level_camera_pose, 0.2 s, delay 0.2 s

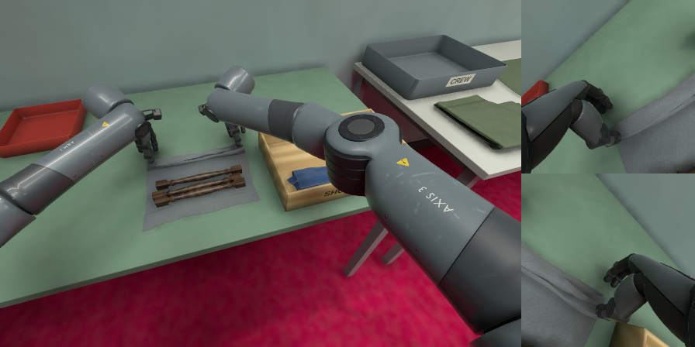R -79 499 592, 12 98 -15, -27 18 94, 45, tips 17 16 123, 26 78 125, 6 78 125, -15 78 121. L -325 498 520, 6 98 -17, 28 -18 -94, 46, tips 16 -16 124, 26 -78 125, 6 -78 125, -15 -78 121. Base. Head 0 49. Camera 535, 0 75 66, 100 0 0
R480625398512598485473518594045t500500500i500500500m500500500r500500500 L419624380506598483528482406046t500500500i500500500m500500500r500500500 B500500500 E500500

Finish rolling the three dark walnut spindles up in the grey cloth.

R477619394506598484473517595046t500499500 L422619378506598483528482406047t500501500
